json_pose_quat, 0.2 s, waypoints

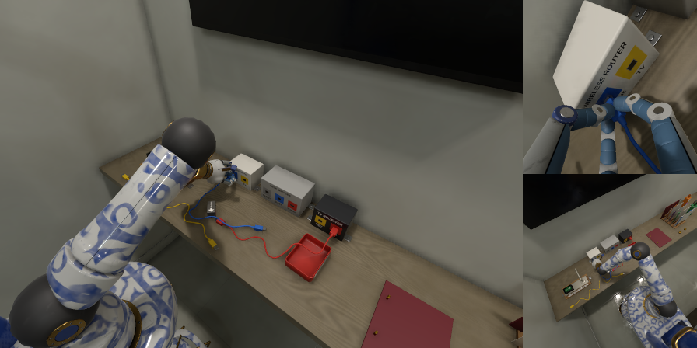R 649 196 57, 76 3 -65, -65 -4 -76, 3, tips 0 -2 140, 13 6 145, -12 4 145. Base. Camera 127 -352 705, 61 45 -65, 62 -79 2
{"arm": {"position": [0.649, 0.196, 0.057], "rotation": [0.300, -0.660, 0.624, -0.293], "gripper": 0.003, "thumb": [0.000, -0.002, 0.140], "index": [0.013, 0.006, 0.145], "middle": [-0.012, 0.004, 0.145]}, "base": [0.000, 0.000, 0.000]}

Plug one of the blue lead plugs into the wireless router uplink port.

{"arm": {"position": [0.656, 0.195, 0.049], "rotation": [0.304, -0.654, 0.626, -0.297], "gripper": 0.007, "thumb": [0.000, 0.005, 0.136], "index": [-0.012, -0.007, 0.128], "middle": [0.014, -0.008, 0.127]}}
